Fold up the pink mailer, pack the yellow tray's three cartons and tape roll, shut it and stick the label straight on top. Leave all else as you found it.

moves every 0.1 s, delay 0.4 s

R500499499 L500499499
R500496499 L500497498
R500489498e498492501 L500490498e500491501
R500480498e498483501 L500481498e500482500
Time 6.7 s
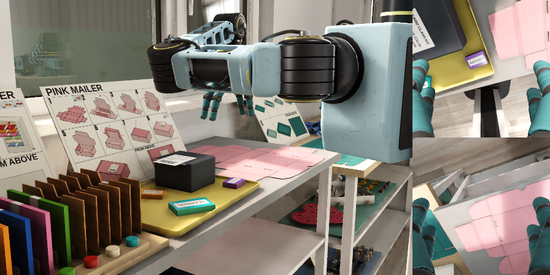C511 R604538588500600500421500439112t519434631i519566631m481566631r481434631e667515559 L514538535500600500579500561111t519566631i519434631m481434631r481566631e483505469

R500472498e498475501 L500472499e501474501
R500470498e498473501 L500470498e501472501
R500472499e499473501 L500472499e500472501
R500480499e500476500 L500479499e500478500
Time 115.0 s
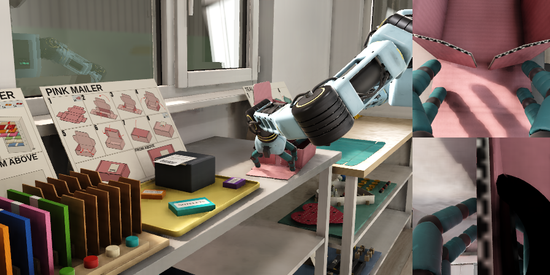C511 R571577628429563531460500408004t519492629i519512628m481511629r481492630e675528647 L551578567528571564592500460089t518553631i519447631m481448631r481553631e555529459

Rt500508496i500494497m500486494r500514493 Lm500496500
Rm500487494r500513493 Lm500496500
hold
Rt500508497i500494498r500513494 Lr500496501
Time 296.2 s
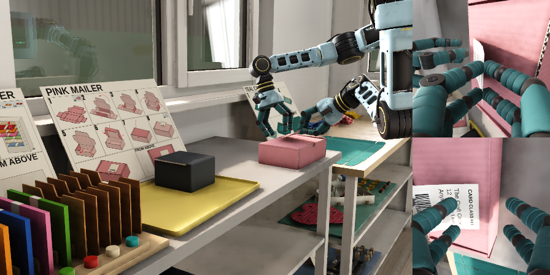C511 R560563611527594479425534557053t519466631i519535631m481535631r481466631e620495627 L579559597436560548548580464000t519509629i519496629m481496629r481508630e610535494

R501510498
R501510499
R501510499
R501510499
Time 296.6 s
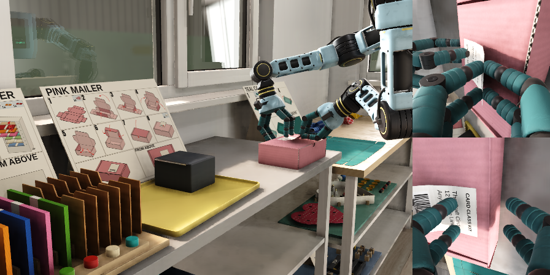C511 R561567611527594479425534557053t519466631i519535631m481535631r481466631e620497626 L579562596437561548549579463000t519509629i519496629m481496629r481508630e610535494

hold
Rt500503500i500495500m500495500r500505500
Rt500508500i500489499m500489499r500511500
Rt500512499i500484498m500484498r500517498
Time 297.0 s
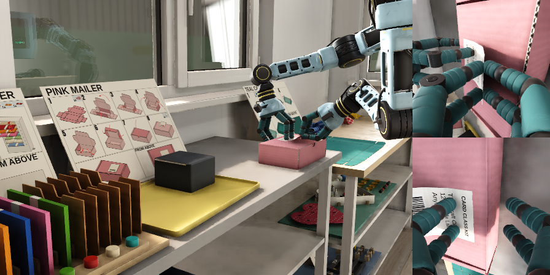C511 R561569611528594479426535557055t519464631i519535631m481535631r481464631e619498624 L580562596437561548549579463000t519508629i519496629m481496629r481508630e610535494

Rt500511499i500490498m500489498r500515498 Lt500496498i500506497m500509496r500491496
Rt500507500i500498500m500498500r500511500 L500498500499500499500t500499500i500502499m500503499r500497499
Rt500505500i500505501m500505501r500507500 L499496501499500498500t500501500i500499500m500499500r500501500
Rt500503500i500507501m500507501r500504500 L498495501498500497500t500503500i500497500m500497500r500503500
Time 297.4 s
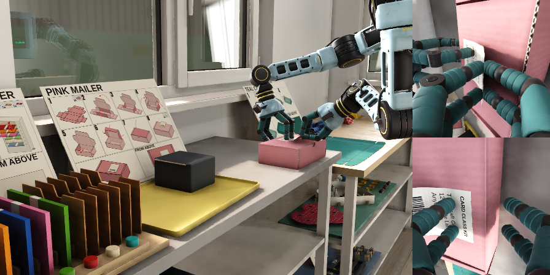C511 R561570611529593478426536556051t519464630i519531631m481531631r481464630e618498623 L580562596437561548549579463000t519508629i519496629m481496629r481508630e610535494

Ri500507501m500507501r500504501 L498495501497501496500t500505500i500495500m500495500r500505500
Rt500503501i500505501r500503501 L499496501496500495500t500508501i500490501m500490501r500507500
Rt500503501i500504501m500504501r500503501 L500497500495500494500t500508501i500491501m500491501r500508500
Ri500503500m500503500 L502498499495500494500t500507501i500493501m500493501r500507500e498500507
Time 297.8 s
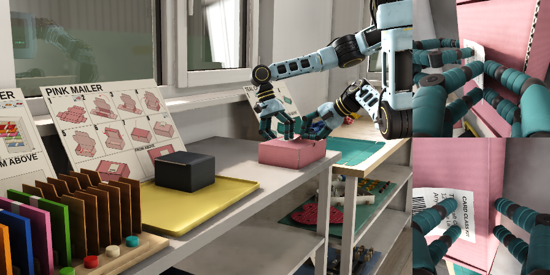C511 R561569610529593478426537556041t519466630i519523630m481523630r481467630e618498623 L580562596438562547550578463000t519509630i519496629m481495630r481509630e610535494

Rt500503500r500503500 L503499497495500494500t500505501i500496501e494501505
Ri500502500m500502500 L505500496496500494500t500502500i500499501m500501500r500500499
Rt500505500i500499500m500499500r500506500 L505500495496500494500t500495499i500506499m500507498r500492498e493500504
Rt500509499i500494499m500494499r500512499 L506499495496500494500t500490497i500512496m500512496r500486496e495500504
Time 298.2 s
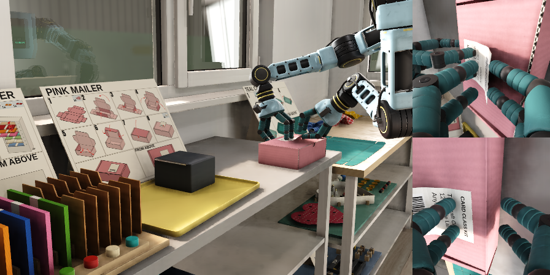C511 R561569611529593478426537556050t519464631i519530631m481530631r481465630e618498623 L579561597441567545554574459013t519517630i519488630m481487630r481516631e611535496

Rt500513499i500489498m500490498r500515499 L506499495496500495500t500490497i500513495m500513495r500485495
Ri500491499m500491499 L505500496496500496500t500501501i500494502m500493502r500504502
Rt500511500 L503501497496500496500e495500504
L503501498497500496500
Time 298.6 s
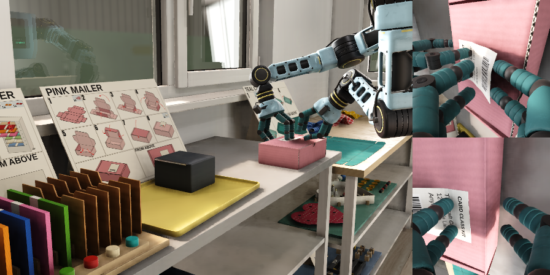C511 R561570611529593478426537556054t519462631i519532631m481532631r481463630e618498623 L580561596446574542559568456018t519520631i519485631m481486630r481518630e609535498

Rt500508500i500501500m500501500r500510500 L503501498497500496500r500504501e491500503
Rt500507500i500503501m500503501r500508500
Rt500506500i500504501m500504501r500507500
Ri500504501m500504501r500506500 Li500499500
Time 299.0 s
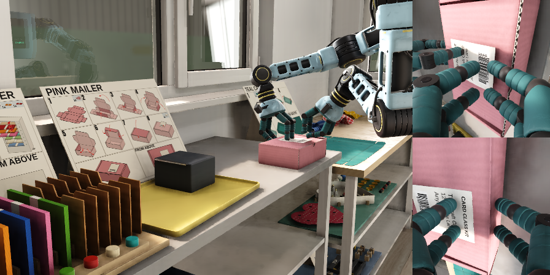C511 R561569610529593478426536556041t519466630i519522630m481523630r481466630e618498623 L582561594450578538562563453011t519515630i519488630m481488630r481513630e608535499

Rt500506500i500504500m500504500
Rt500506500i500503500m500503500r500506500
Rt500506500
Rm500502500r500506500
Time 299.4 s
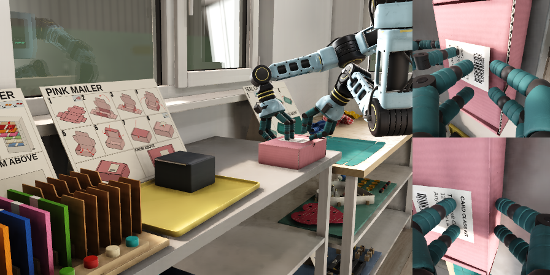C511 R561569610529593478426537556043t519465631i519524630m481524630r481465630e618498623 L583561594453581536564559451017t519517631i519484631m481483631r481517631e606535500

Rt500506500i500501500
L499500500
Rr500505500
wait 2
R500497500t500506500 L499492489499500499500t500506500i500494500m500494500r500506500
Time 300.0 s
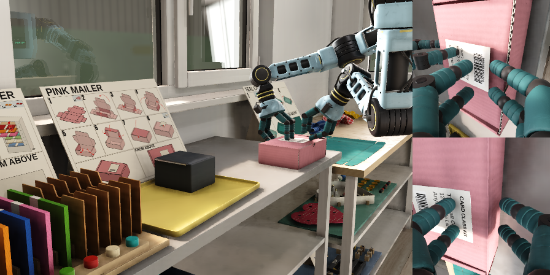C511 R561570610529593478426536556048t519464631i519528630m481529631r481465630e618498623 L583561594453581536564559451018t519517631i519483631m481483631r481517631e606535500

R500487500 L496484477498500498500t500518500i500482500m500482500r500518500
R500478500i500501500 L490479467497500496500t500528500i500471500m500471500r500529500
R502473499502500502500t500499500i500505500m500504500r500500501 L483478463497500495500t500524500i500475500m500475500r500525500
R506476495504500504500t500497500i500506500m500505500r500497500e512491518 L474478460496499494500i500484499
R510481492506500507500r500497500 L467480459495499494500
R509489493505500506500t500498500r500498500 L473486470
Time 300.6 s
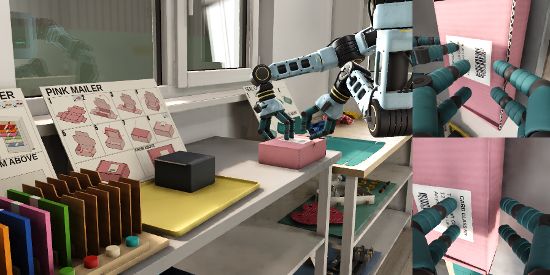C511 R561569611528593478426536557045t519467631i519528630m481529631r481467630e619498624 L582559591454582535565558450030t519524631i519477632m481477631r481523631e606536498

L485493484497500498500
Li500499500m500499500
hold
hold
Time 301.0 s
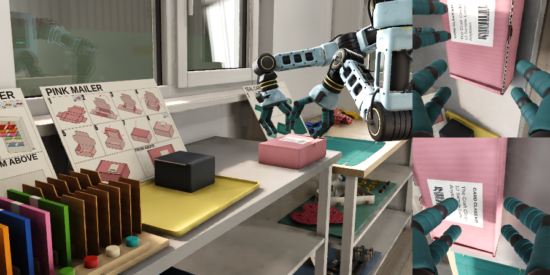C511 R562560610524596483424529558051t519466631i519533630m481533631r481466631e623495631 L574552578460586532569551448078t519547631i519453631m481454631r481546631e604536491

R507498495504500505500 L487494487498500498500
R514497490507500509500 L473489474496500496500
R519498486509500512500 L459487465495500494500
R520501484509500512500 L453488464495500494500r500501500
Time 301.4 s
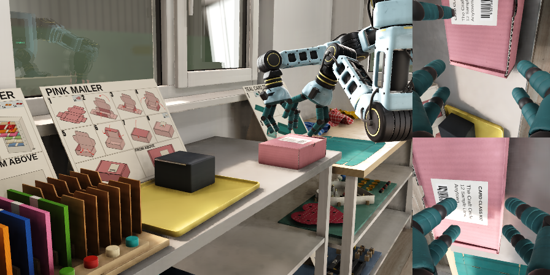C511 R563559609521597485423526559052t519466631i519534630m481534630r481466631e626495633 L571550574462587530569549447079t519548631i519452631m481453631r481547631e602536490

R519505485508500511500 L450489465495500494500
R517509487506500509500 L448490466495500494500
R512512491504500506500 L448490466495500494500
R507515495 L451491468495499494500
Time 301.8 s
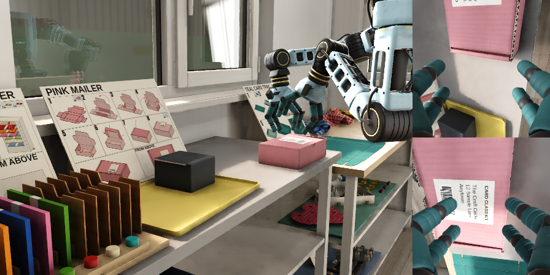C511 R566559607513599491422516560053t519465631i519534630m481534630r481466631e631495637 L563548568465590527571544445079t519548631i519452631m481452631r481547631e600536488

R503517497 L467493477
R501517499 L483496488
R502512499 L496498496499500500500
R503506499i500501501m500501501
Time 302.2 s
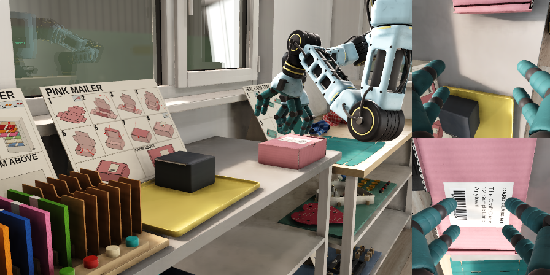C511 R572562602501600499421501561053t519465631i519534630m481534630r481466631e637497640 L546544556472594522574535443079t519548631i519452631m481452631r481548631e592536488

R502498500500500500500m500501501
R500491501501500501500
R496487504504500506500i500499501m500500501
R493486506509500511500
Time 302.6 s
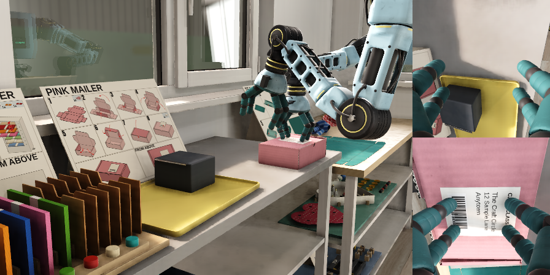C511 R572566602500600500421499561052t519465631i519534630m481534630r481466631e638499639 L537542550476595520576531442079t519548631i519452631m481452631r481548631e587535489

R493493505509500512500e503495504
R495502503507500509500e501498502
R497509501504500505500m500499500
R499512501
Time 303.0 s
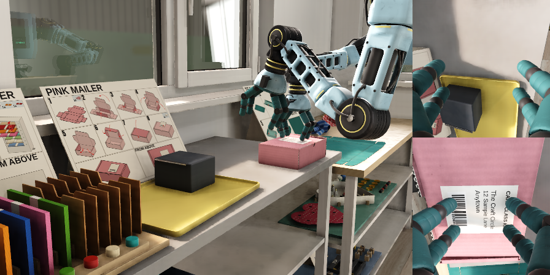C511 R572564602497600502421496561053t519465631i519535631m481535631r481466631e639498640 L537543550476595519576531442079t519548631i519452631m481452631r481548631e586535489

R500509500
R501504500
R500498501
R498491502
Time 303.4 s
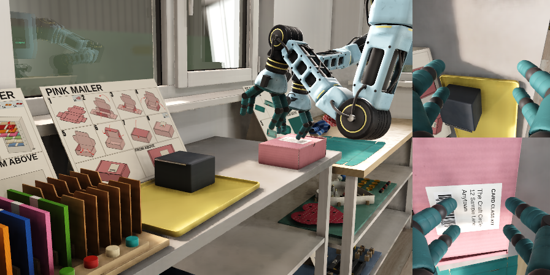C511 R569564604486598511422482560053t519465631i519535631m481535631r481466631e639497641 L537543550476595519575531442079t519548631i519452631m481452631r481548631e587535489

R493489505t500499501r500498501 L500500500
R490491507r500499501
R491498507
R494505505r500501500
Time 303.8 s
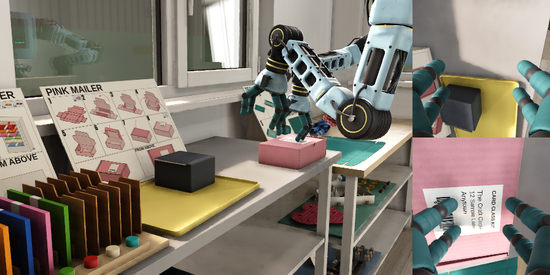C511 R569565604485598511422482560052t519466631i519535631m481535631r481466631e639498640 L537543550476595519575531442079t519548631i519452631m481452631r481548631e586535489

R497510502
R499512501
R501509500
R501505500
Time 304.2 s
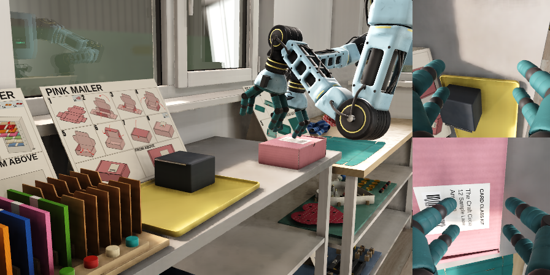C511 R566562606485598512422481560053t519465632i519535631m481535631r481465632e638497640 L537543550476595519575531442079t519548631i519452631m481452631r481548631e586535489

R501493500r500499500
R501481500t500499500
R501479500t500499500
hold
